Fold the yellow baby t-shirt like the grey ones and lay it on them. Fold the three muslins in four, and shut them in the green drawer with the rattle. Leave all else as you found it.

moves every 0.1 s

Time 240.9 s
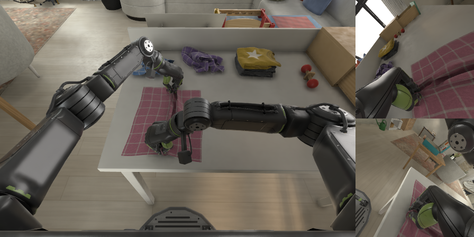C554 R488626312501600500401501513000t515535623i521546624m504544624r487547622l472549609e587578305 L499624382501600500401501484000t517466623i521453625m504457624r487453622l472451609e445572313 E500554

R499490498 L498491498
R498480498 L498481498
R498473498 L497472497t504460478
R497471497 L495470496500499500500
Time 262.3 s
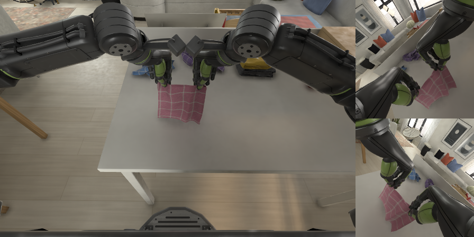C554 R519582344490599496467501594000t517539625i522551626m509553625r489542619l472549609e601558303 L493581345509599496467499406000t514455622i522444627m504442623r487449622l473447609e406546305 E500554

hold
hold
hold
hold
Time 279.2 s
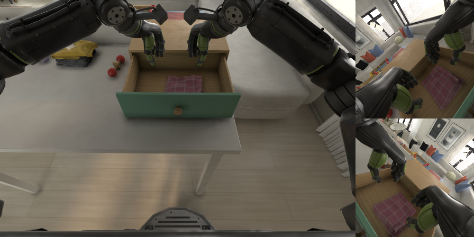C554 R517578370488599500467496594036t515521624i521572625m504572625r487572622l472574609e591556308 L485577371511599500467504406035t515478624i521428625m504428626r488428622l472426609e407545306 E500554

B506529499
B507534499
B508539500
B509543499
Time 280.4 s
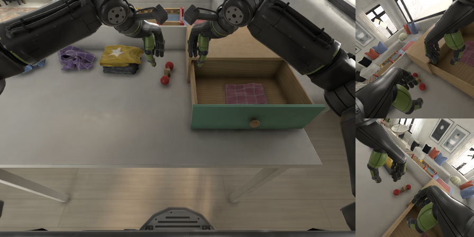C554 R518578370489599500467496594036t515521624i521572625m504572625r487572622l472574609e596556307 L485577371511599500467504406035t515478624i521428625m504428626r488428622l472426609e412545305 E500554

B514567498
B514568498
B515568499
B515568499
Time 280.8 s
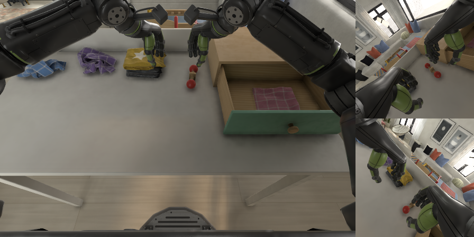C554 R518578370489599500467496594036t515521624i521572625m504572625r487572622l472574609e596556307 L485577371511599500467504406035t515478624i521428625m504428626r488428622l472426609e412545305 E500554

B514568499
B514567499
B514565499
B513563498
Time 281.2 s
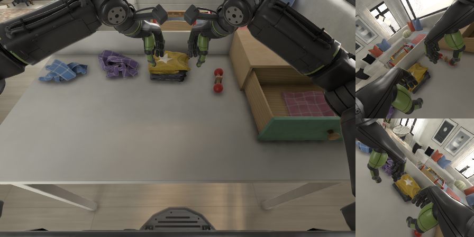C554 R518578370489599500467496594036t515521624i521572625m504572625r487572622l472574609e593556308 L485577371511599500467504406035t515478624i521428625m504428626r488428622l472426609e409545306 E500554

B512561498
B512558499
B512555499
B511552499
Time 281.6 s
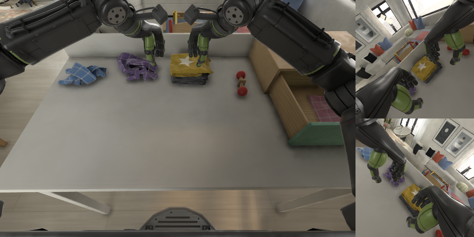C554 R518578370489599500467496594036t515521624i521572625m504572625r487572622l472574609e593556308 L485577371511599500467504406035t515478624i521428625m504428626r488428622l472426609e409545306 E500554

B510548499
B509544499
B508539499
B507535500
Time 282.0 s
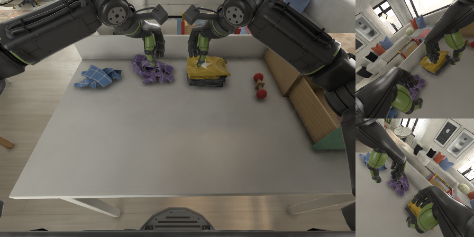C554 R518578370489599500467496594036t515521624i521572625m504572625r487572622l472574609e593556308 L486577371511599500467504406035t515478624i521428625m504428626r488428622l472426609e409545306 E500554

B507530500
B506525499
B504520499
B503515500
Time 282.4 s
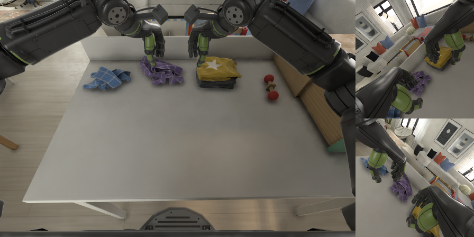C554 R518578370489599500467496594036t515521624i521572625m504572625r487572622l472574609e593556307 L486577371511599500467504406035t515478624i521428625m504428626r488428622l472426609e409545306 E500554

B502509500
B501504500
hold
hold
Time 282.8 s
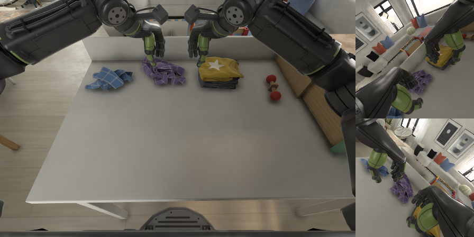C554 R518578370489599500467496594036t515521624i521572625m504572625r487572622l472574609e592556308 L485577371511599500467504406035t515478624i521428625m504428626r488428622l472426609e408545306 E500554

hold
L499499499
hold
hold
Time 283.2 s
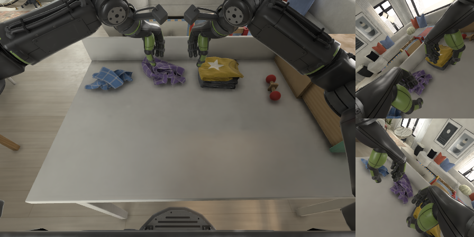C554 R518578370489599500467496594036t515521624i521572625m504572625r487572622l472574609e592556308 L485577371511599500467504406035t515478624i521428625m504428626r488428622l472426609e408545306 E500554

hold
hold
R498504505500501499500 L490500495502503500500
R496509513 L478501490503506500500
R492516520500502498500 L466503485505509499500
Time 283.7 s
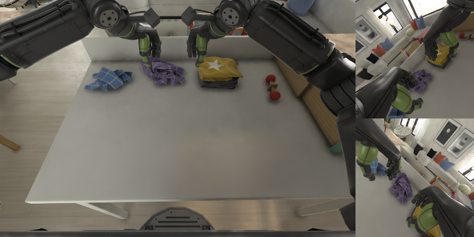C554 R517579372489599500468497595036t515521624i521572625m504572625r487572622l472574609e590557309 L482578370511599502464506407035t515478624i521428625m504428626r488428622l472426609e403546303 E500554

R490522525500503497500 L460504481507512499500
R489526525500503497500 L460505479507513499500
R490528523501504497500 L465505478507513499500
R491531521501504497500 L471507477508513498500
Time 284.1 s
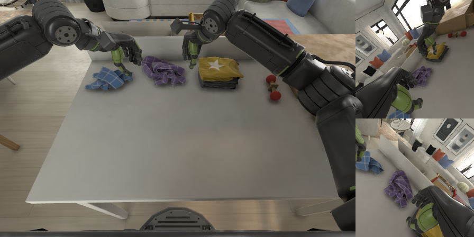C554 R513591384494600500472499596036t515521624i521572625m504572625r487572622l472574609e581560312 L465580361514598511447516417035t515478624i521428625m504428626r488428622l472426609e387551288 E500554

R491533519501503497500 L476507476508513496500
R491535517501503497500 L479508475508513496500
R491536515501503498500 L482508475508513496500
R493531511500502498500 L488507479507511497500
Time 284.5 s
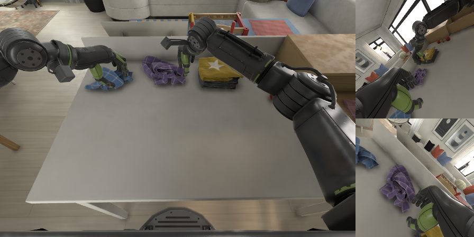C554 R509607393498600500477499597036t515521624i521572625m504572625r487572622l472574609e569565314 L455584351522595520433530432035t515478624i521428625m504428626r488428622l472426609e376554271 E500554

R495522507 L493505484505508498500
R498511503501501499500 L498502491
hold
L502499499500501500500
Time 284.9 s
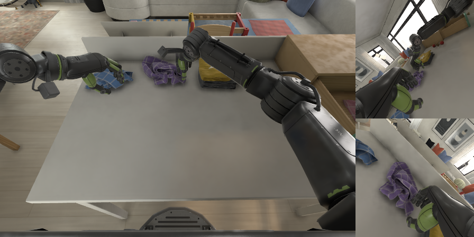C554 R508613395500600501478499598036t515521624i521572625m504572625r487572622l472574609e565567314 L453585347525594522429534438035t515478624i521428625m504428626r488428622l472426609e374554266 E500554

hold
hold
hold
hold
hold
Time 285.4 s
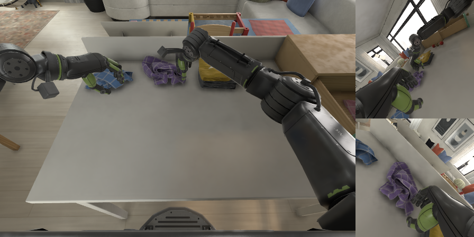C554 R508613395500600501478499598036t515521624i521572625m504572625r487572622l472574609e565567314 L453586348526594522429534439035t515478624i521428625m504428626r488428622l472426609e374555265 E500554

R502498498 L502499498
L503499498
R502499499
hold
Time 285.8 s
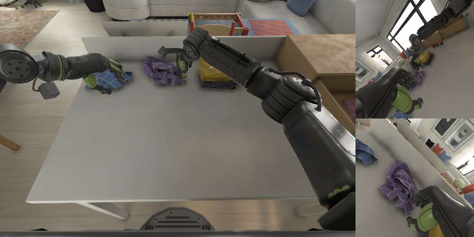C554 R508613395500600501478499598036t515521624i521572625m504572625r487572622l472574609e565567314 L453586347526594522429534439035t515478624i521428625m504428626r488428622l472426609e374555266 E500554

hold
R500508499e498500500
R500517499
R501520500
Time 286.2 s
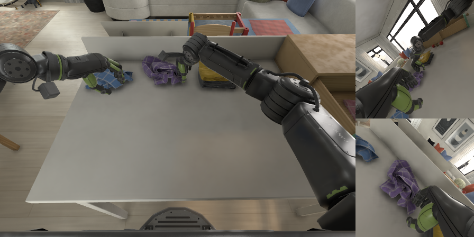C554 R508617395500600501478499598036t515521624i521572625m504572625r487572622l472574609e565568314 L453585347526594522429534439035t515478624i521428625m504428626r488428622l472426609e374555266 E500554

R501518499
R501511499 L501499499
hold
hold
hold
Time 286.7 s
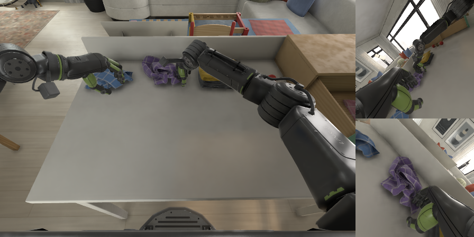C554 R508622395500600501478499598036t515521624i521572625m504572625r487572622l472574609e564570313 L453585347526594522429534439035t515478624i521428625m504428626r488428622l472426609e374555266 E500554

R501502499
R501507499
R501508499
R501505499
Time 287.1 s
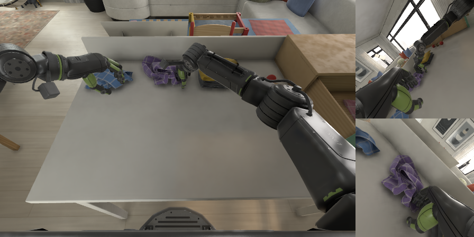C554 R508625395500600501478499598036t515521624i521572625m504571625r487572622l472574609e564572313 L453586347526594522429534439035t515478624i521428625m504428626r488428622l472426609e374555266 E500554

hold
Rm500501501
R501502499
hold
R501502498
Rm500502501
hold
Ri499500501
Rm500503502
hold
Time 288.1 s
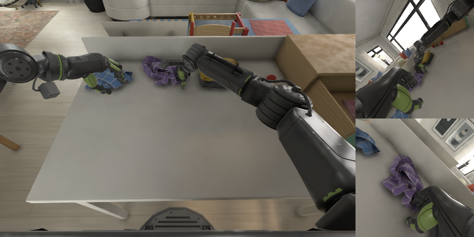C554 R508625396500600502478499598035t515521624i521571626m504571625r487572622l472574609e563572313 L453586348526594522429534439035t515478624i521428625m504428626r488428622l472426609e374555266 E500554

R502503498500500500500i500501500
R502503498501500501500
hold
Rm500504501
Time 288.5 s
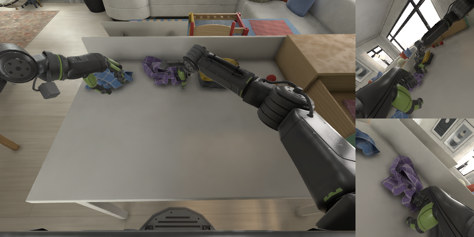C554 R508625396499600503478497597036t515521624i521572626m504571626r487572622l472574609e564572313 L453586348526594522429534439035t515478624i521428625m504428626r488428622l472426609e374555266 E500554

Rt500501501
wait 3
Rt499500500
Rm501502500
Rt500506500i500494500m500495500r500495500l500495500
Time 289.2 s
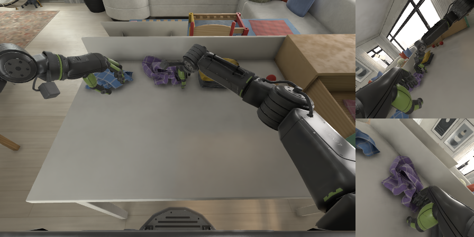C554 R508625395499600502478497598036t515522625i521572626m504573626r487572622l472574609e564572313 L453586348526594522429534439035t515478624i521428625m504428626r488428622l472426609e374555266 E500554

hold
Rt500507500i500493500m500494500r500495500l500495500
Rt500508499i500493499m500494499r500495500l500495500
R501502500t500508499i500493499m500494499r500495500l500495500
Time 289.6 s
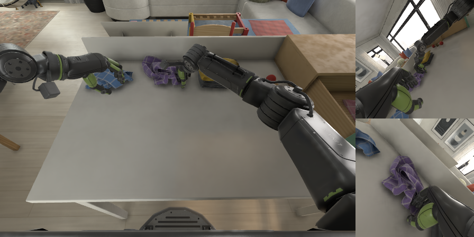C554 R508625395499600502478498598025t515525625i521564626m504566625r487566622l472568609e564572313 L453585348526594522429534439035t515478624i521428625m504428626r488428622l472426609e374555266 E500554

Rt500507499i500494500m500495500r500495500l500495500
Rt500506499i500496500m500496500r500495500l500495500
R502502499t500505499i500495500m500496500r500495500l500494500
Rt500504500i500495500m500496500r500495500l500494500
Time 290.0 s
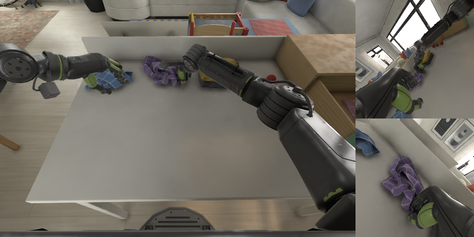C554 R507625396499600503478497598012t515532624i521558625m504560625r487560622l472561609e564572313 L453586348526594522429534439035t515478624i521428625m504428626r488428622l472426609e374555266 E500554

Rt500503500i500495500m500496500r500495500l500494500
R502503497t500503501i500494500m500496501r500495500l501494500
Rt500504500i500494499m500496500r500495500l501494500
Rt500505500i500494499m500495500r500495500l500494500
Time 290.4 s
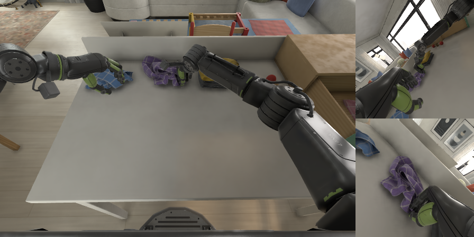C554 R508625396499600503478497597003t515535625i521552626m504555625r487553622l472553610e564572313 L453585347526594522429534439035t515478624i521428625m504428626r488428622l472426609e374555266 E500554

Rt500506500i500495499m500495500r500494500
Rt500507500m500495500
Rt500503499m500494500
Rt502520492i499488495m500495497
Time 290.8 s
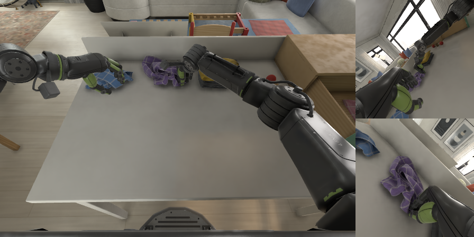C554 R508625396499600503478497597000t515537626i521551626m504549626r487548622l472549609e564572313 L453586348526594522429534439035t515478624i521428625m504428626r488428622l472426609e374555266 E500554

Rt504537482i498479490m501491494
R502503498t507549471i496473485m501488492
hold
hold
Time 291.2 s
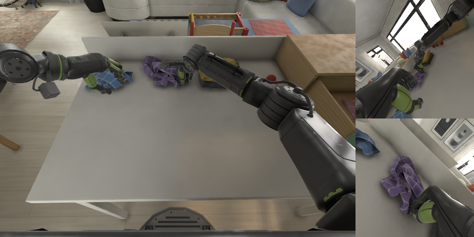C554 R508625395499600503478497598000t514543624i522548625m506550625r487547622l472549609e564572313 L453586348526594522429534439035t515478624i521428625m504428626r488428622l472426609e374555266 E500554

Rt507542473
R501503498i496475486
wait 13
R501491498501500500500
R500480497502500500500
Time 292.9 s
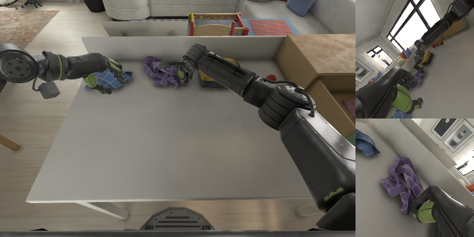C554 R508623395499600504478496597000t515543624i522549625m506550625r487547622l472549609e565572313 L453586348526594522429534439035t515478624i521428625m504428626r488428622l472426609e374555266 E500554

R499472498503500500500
R499472497503500500500
R500482497
R501493498
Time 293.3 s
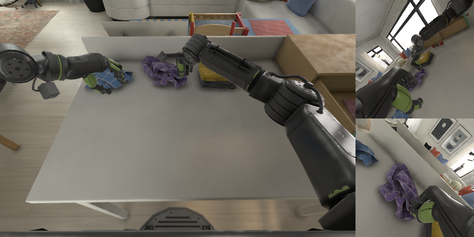C554 R507614394499600507478493597000t515543624i522549625m506550625r487547622l472549609e568569313 L453585347526594522429534439035t515478624i521428625m504428626r488428622l472426609e374555266 E500554

hold
hold
R499491498501500501500
R498482496503499501500
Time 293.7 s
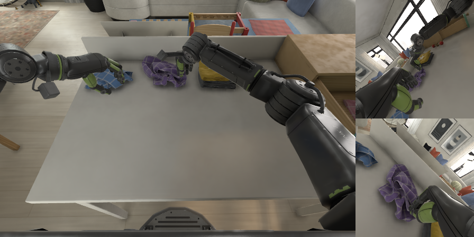C554 R506612394498600508478492597000t515543624i522549625m506550625r487547622l472549609e568569313 L453586347526594522429534439035t515478624i521428625m504428626r488428622l472426609e374555265 E500554

R497472494505499501500
R496466492507499502500e510489501
R495463491507499502500e510487501
R496463491507498502500e509488501
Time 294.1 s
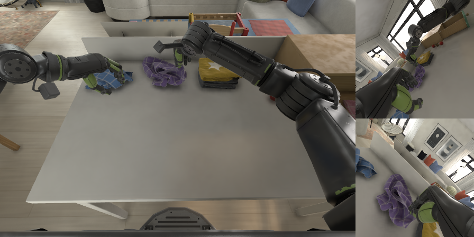C554 R504598392496598517476482596000t514543624i522549625m506550625r487547622l472549609e572564314 L453586347526594522429534439035t515478624i521428625m504428626r488428622l472426609e374555266 E500554

R497463490507498503500
R498462490507499503500
R498464488508499502500
R498464487509498502500
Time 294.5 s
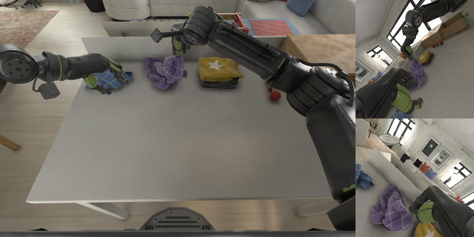C554 R503584388493596527475472593000t514543624i522549625m506550625r487547622l472549609e577561313 L453586347526594522429534439035t515478624i521428625m504428626r488428622l472426609e374555266 E500554

R499464487509498503500
R499465486509498503500e511491498
R500465484510498503500e511490498
R499465483510498503500e510491498
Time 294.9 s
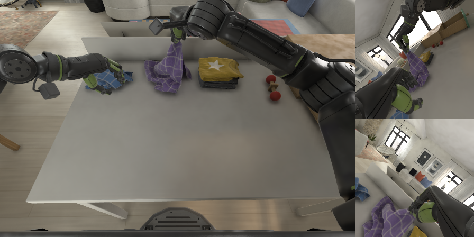C554 R501567382487590542474456586000t514543624i522549625m506550625r487547622l472549609e582557312 L453586347526594522429534439035t515478624i521428625m504428626r488428622l472426609e374555266 E500554

R500465483509499503500
R500465483509499503500
R501465483509498503500
R501466483509498503500
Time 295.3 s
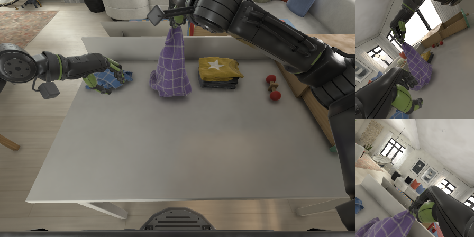C554 R501552376482583553474444579000t514543624i522549625m506550625r487547622l472549609e585553312 L453586347526594522429534439035t515478624i521428625m504428626r488428622l472426609e374555266 E500554

R501466483510498503500
R502466484509498503500e507491498
R503466484509498504500e506489499 Le500498500
R503466483509498504500e505491498
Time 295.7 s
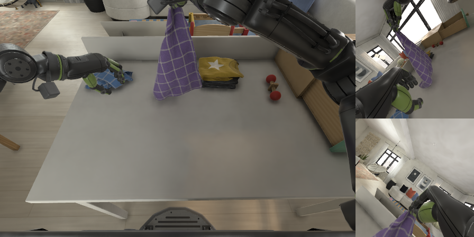C554 R501537369477573564475432569000t514543624i522549625m506550625r487547622l472549609e588550311 L453586348526594522429534439035t515478624i521428625m504428626r488428622l472426609e374554266 E500554

R503466482508498503500e505489498
R504467482508498503500
R505466482509498504500
R505467483509498503500
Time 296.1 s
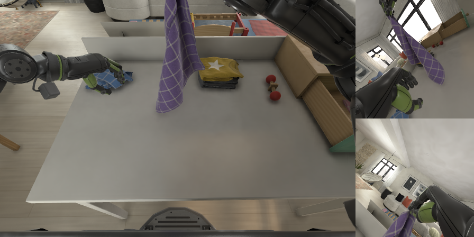C554 R502523362471564572477423559000t514544624i522549625m506550625r487547622l472549609e590546310 L453586348526594522429534439035t515478624i521428625m504428626r488428622l472426609e374554266 E500554

R505466482508499503500
R505468482508499503500
R504474485507498503500e505491497
R504481490505499502500
